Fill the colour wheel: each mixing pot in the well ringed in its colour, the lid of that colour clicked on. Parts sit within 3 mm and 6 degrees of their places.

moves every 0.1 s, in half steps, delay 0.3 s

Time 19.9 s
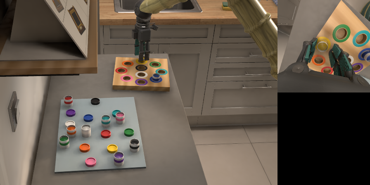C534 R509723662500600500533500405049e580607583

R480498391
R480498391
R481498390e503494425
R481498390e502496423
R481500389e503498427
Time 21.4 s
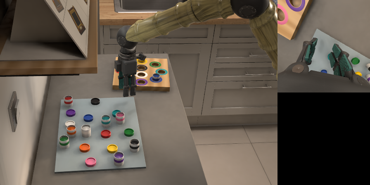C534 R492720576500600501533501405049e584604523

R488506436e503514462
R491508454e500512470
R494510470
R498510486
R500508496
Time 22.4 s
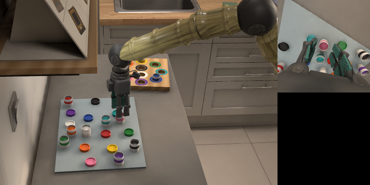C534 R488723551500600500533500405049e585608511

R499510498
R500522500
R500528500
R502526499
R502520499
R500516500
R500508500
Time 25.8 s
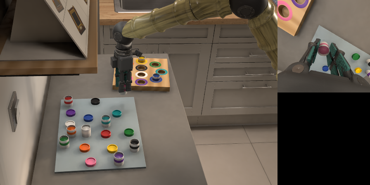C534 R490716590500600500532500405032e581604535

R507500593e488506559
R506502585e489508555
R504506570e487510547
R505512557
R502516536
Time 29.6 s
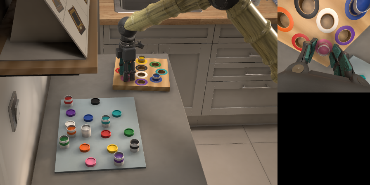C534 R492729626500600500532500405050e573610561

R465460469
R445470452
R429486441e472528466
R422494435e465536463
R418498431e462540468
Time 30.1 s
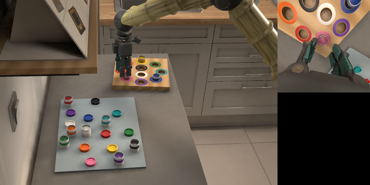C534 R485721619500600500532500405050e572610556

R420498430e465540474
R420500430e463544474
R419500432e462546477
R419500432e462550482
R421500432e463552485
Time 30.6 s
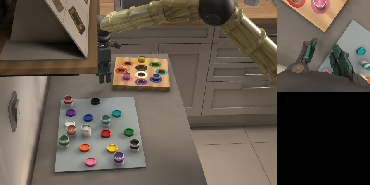C534 R463720601501600500532500405050e562621548

R425500436e465554489
R432502442e466552493
R442504451e470548496
R455506461
R469508472
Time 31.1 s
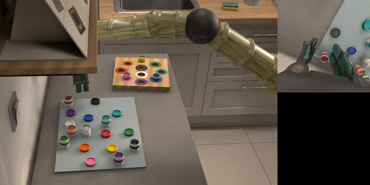C534 R440720582501600501532500405050e552636544

R480510483
R489508489
R496506495
hold
hold
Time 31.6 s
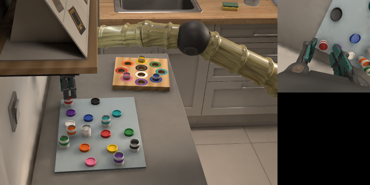C534 R434723577500600500532500405050e547644543

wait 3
R500510500
R501520502
R501526502
R501526502
R502520499
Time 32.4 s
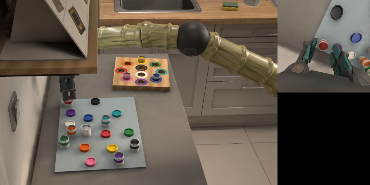C534 R433725577500600500532500405050e547645543

R502514499
hold
R500500500
R500498500500500500460
R502498499500500500460
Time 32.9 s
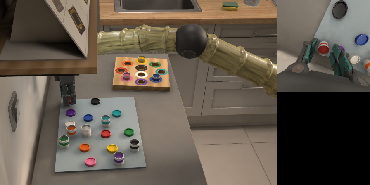C534 R433730577500600500532500405050e546646543

R502498499500500500460
hold
hold
R500500500500500500460
R500500500500500500490
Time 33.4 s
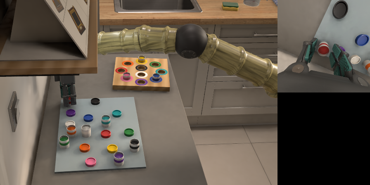C534 R433730577500600500532500405044e546646544

R500500500500500500490
R502500499500500500490
hold
hold
hold
hold
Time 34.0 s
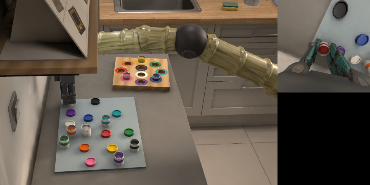C534 R433730577500600500532500405031e546646544

R500482500
R503462503
R513442514
R528436529e521460504
R545448555
R559466573
R567482585
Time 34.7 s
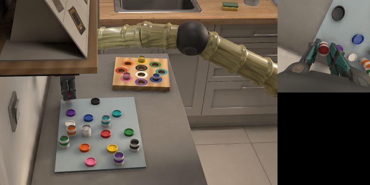C534 R436720581500600500532500405031e549640545

R568492584
R568498582e530460524
R568498584
R569498586
R569498586
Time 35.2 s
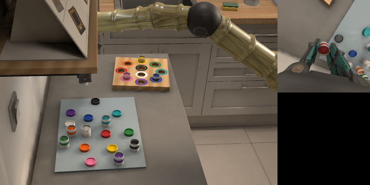C534 R453716602500600500532500405031e558626552

R568498584e526470535
R568498582
R564498579
R559500573
R550502561
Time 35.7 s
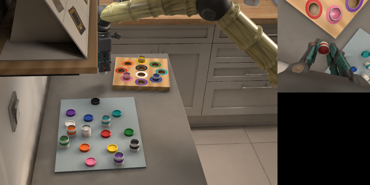C534 R472716625500600500532500405031e566617562

R539506546e511492521
R529508531
R519510520
R509508511
R504506505
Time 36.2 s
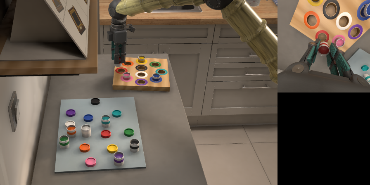C534 R484717640500600500532500405031e571613571

hold
hold
hold
hold
hold
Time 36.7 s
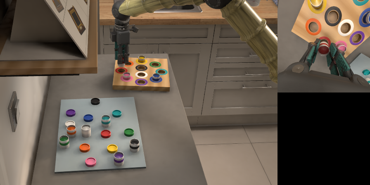C534 R486719642500600500532500405031e571613572

R501510497
R501522497
R502530499
R500528500
R502522499
R502516499
R500516500
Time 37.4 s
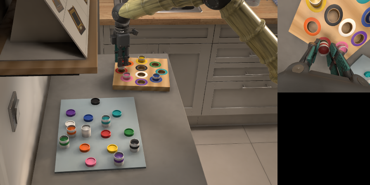C534 R486725642500600500532500405031e569615573

R500516500
R502514499
R501508497
R501502497
hold
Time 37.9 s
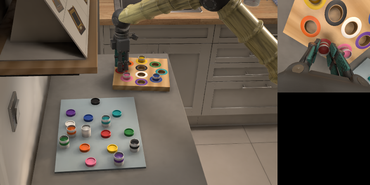C534 R486730642500600500532500405031e568617574

hold
R502500499500500500518
R502498499
R500492500
R499482498e501498491
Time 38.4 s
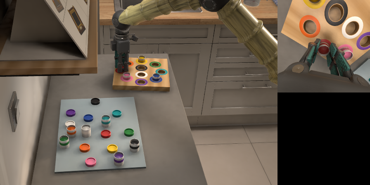C534 R486730642500600500532500405036e568617574

R500470489
R499460477
R496460454
R494468429
R491482408e509484435
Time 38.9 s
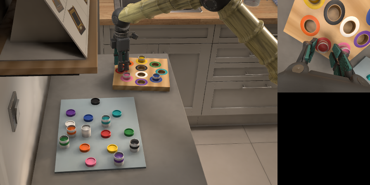C534 R485725640500600500532500405049e569615571

R489492398e506490428
R488498396e504492429
R488498396e506494432
R488498396e509494435
R488498396e509498435
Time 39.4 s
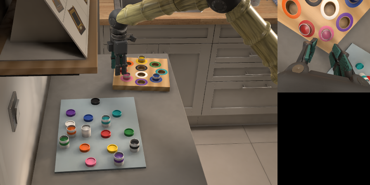C534 R482720614500600501532501405049e572611554

R489498398
R489500398
R488498396
R488498396e510506437
R488498396e509508435
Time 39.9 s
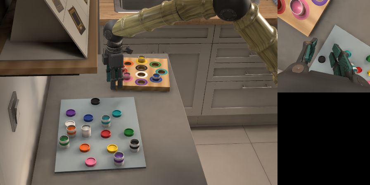C534 R479720586500600501532501405049e574610536

R489500398e511508439
R490500406e510508448
R491502413e510510452
R492502425
R494506440
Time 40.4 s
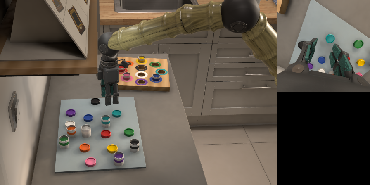C534 R476720559500600501532501405049e577612519

R495508459
R497512473
R498510486
R499506494
hold
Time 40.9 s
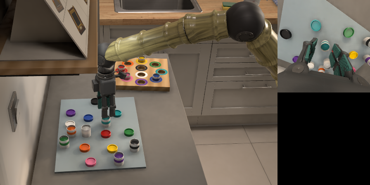C534 R474722546500600500532500405049e578614512

hold
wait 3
R500512500
R500522500
R500528500
R502526499
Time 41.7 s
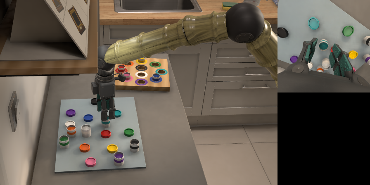C534 R474723546500600500532500405049e577615512

R502522499e492510492
R500514500
R499508498
hold
hold
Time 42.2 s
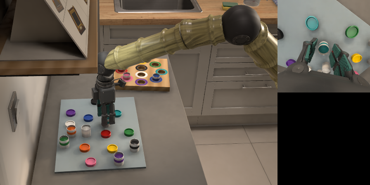C534 R474730546500600500532500405049e575617511

R502498499500500500460
R502500499500500500460
R500500500500500500460
R500500500500500500468
hold
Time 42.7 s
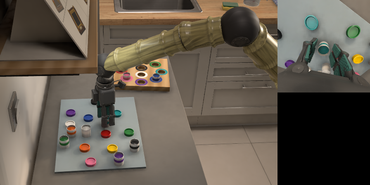C534 R474731546500600500532500405031e575617511

hold
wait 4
R500484500
R501464502
R506444508
R514434522
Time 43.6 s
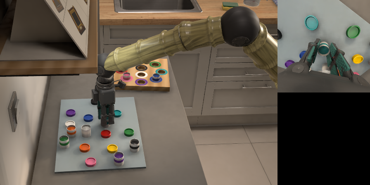C534 R474729546500600500532500405031e575617511

R529446548e529466518
R547466574e527466528
R554484586e523466538
R553494588e520468542
R553500588e516472543
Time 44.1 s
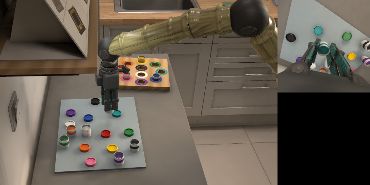C534 R482716558500600500532500405031e582609516

R554500590e516474543
R556498589e517476545
R556498589e518478547
R556498589e517478549
R556498589e514480548
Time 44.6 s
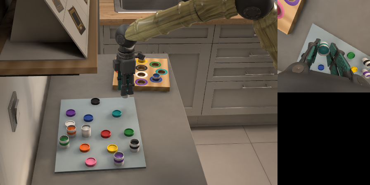C534 R496716583500600500532500405031e587601528

R555498588
R556500589
R553498588
R555500588e515488550
R555498588e514490548
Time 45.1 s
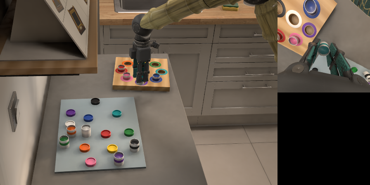C534 R511716607500600500532500405031e592595543

R554500586e514490553
R551498585e514492553
R546500576
R540504563
R532506549
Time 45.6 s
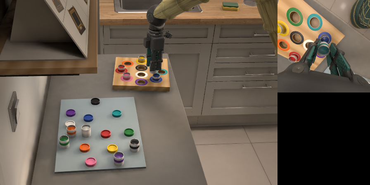C534 R524716628500600500532500405031e596592559

R522510536
R514510522
R507508510
R503506503
hold
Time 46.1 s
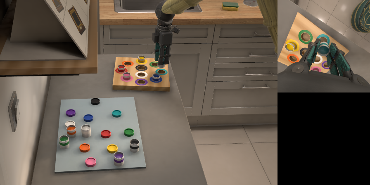C534 R532718641500600500532500405031e598591568

hold
hold
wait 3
R500512500
R502524499
R502530499
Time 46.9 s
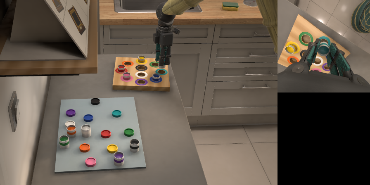C534 R532719642500600500532500405031e598592569

R500528500
R502522499
R502518499e487508501
R500518500
R500516500
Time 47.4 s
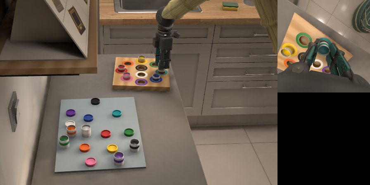C534 R532726642500600500532500405031e596594572

R502512499
R502508499
hold
R499502498
hold
